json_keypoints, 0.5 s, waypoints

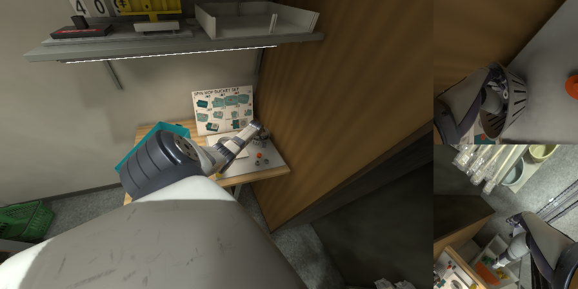R 304 -328 214, 33 86 -40, 19 -47 -86, 96, tips 15 -12 123, 21 106 124, 4 106 125, -13 107 122, -28 104 102. L 650 539 36, 3 41 -91, -100 8 0, 37, tips 15 -21 124, 24 -73 125, 7 -73 126, -10 -41 66, -21 -39 60. Base. Head 62 49. Camera 87 69 752, 31 58 -76, 88 -47 0
{"right": {"points": [265.0, -430.3, 261.9, 293.1, -300.1, 263.7, 315.4, -355.1, 164.1], "thumb": [15.0, -11.9, 123.1], "index": [21.1, 105.6, 124.2], "middle": [4.0, 106.2, 125.3], "ring": [-12.5, 106.7, 121.6], "little": [-28.1, 104.4, 102.2]}, "left": {"points": [646.3, 490.2, 145.3, 621.3, 541.6, 36.0, 677.9, 537.2, 35.8], "thumb": [15.2, -21.0, 124.4], "index": [24.1, -72.5, 125.4], "middle": [6.6, -72.9, 125.6], "ring": [-10.0, -40.5, 65.9], "little": [-21.5, -38.5, 59.5]}, "base": [0.0, 0.0, 0.000], "head": [1.082, 0.857]}

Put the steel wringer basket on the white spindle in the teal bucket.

{"right": {"points": [265.0, -430.5, 261.8, 293.1, -300.2, 263.7, 315.4, -355.2, 164.1]}, "left": {"points": [645.8, 489.9, 144.1, 626.4, 540.9, 34.8, 672.2, 537.3, 34.6], "thumb": [15.2, -26.0, 124.4], "index": [24.1, -67.5, 125.4], "middle": [6.6, -66.9, 125.6], "ring": [-10.1, -40.1, 65.5], "little": [-21.2, -38.6, 59.6]}, "head": [1.081, 0.857]}
